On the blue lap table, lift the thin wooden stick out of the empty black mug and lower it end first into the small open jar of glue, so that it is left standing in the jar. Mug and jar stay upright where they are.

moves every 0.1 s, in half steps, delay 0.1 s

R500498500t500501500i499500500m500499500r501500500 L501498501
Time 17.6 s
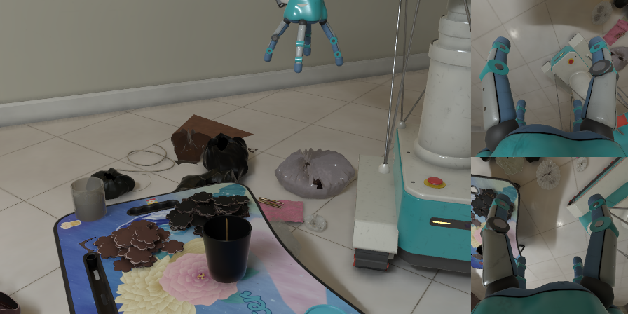C525 R531557501500600500597500475126t500427623i572500623m500572623r428500623e485484554 L593511447500600500403500524126t500573623i573500623m500427623r427500623e663467433

R499498496t500509500i491500500m500491500r509500500
R495498486t500512500i488500500m500488500r512500500
R488498470t500511500i489500500m500489500r511500500
R481498454t500508499i490500499m500490499r510500499
R473498437t500506500i489500500m500490500r510500500
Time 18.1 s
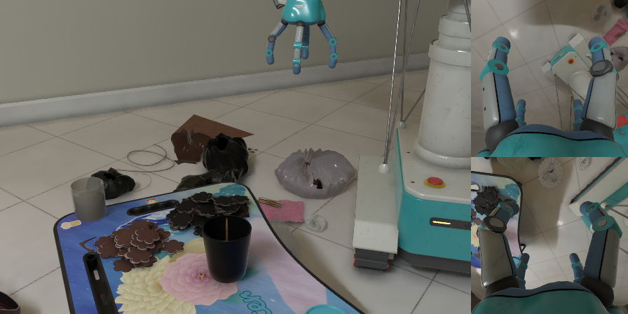C525 R529557497500600500597500475106t500440623i560500624m500560624r440500624e485485553 L593511447500600500403500524126t500573623i573500623m500427623r427500623e663467433

R466500422t500505500i489500500m500489500r511500500
R462500409t500505500i488500500m500488500r512500500
R459498403t500507500i489500500m500489500r511500500
R459498403t500508500i489500500m500489500r511500500
R459498403t500508500i488500500m500488500r512500500
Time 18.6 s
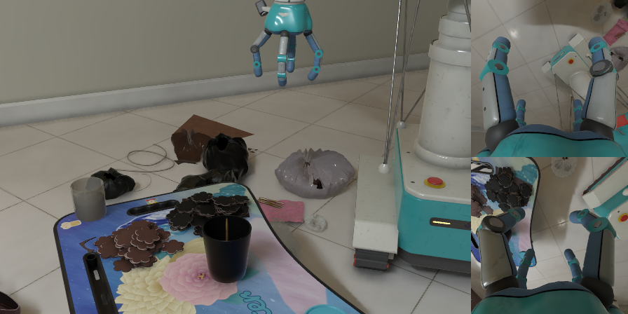C525 R520557476500600500597500475084t500448623i545500623m500545623r455500623e487492540 L593511447500600500403500524126t500573623i573500623m500427623r427500623e663467433

R457500402t500508500i488500500m500488500r512500500
R457500402t500509500i487500500m500488500r512500500
R459498403t500512500i494500500m500494500r506500500
R459498403t500512500i494500500m500494500r506500500
R457498405t500512500m500496500r504500500
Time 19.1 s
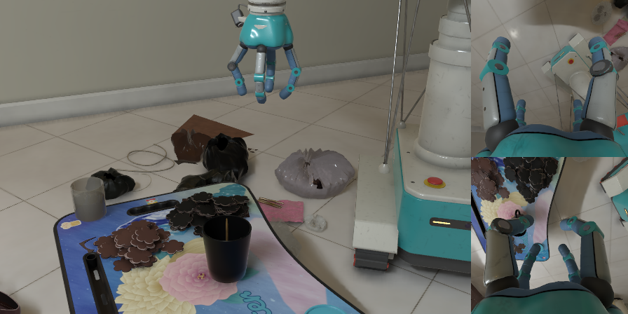C525 R507557447500600500597500475052t500464623i529500624m500530624r470500624e492498520 L593511447500600500403500524126t500573623i573500623m500427623r427500623e663467433

R459498409500500503500t500504499i491500498m500491498r509500498
R463498416t500511496i480500492m500480492r520500492
R468498425499500501500t500504499i495500498m500495498r505500498
R473498437t500510497i491500496m500491496r509500496
R478498452t500498502i511500504m500510504r490500504
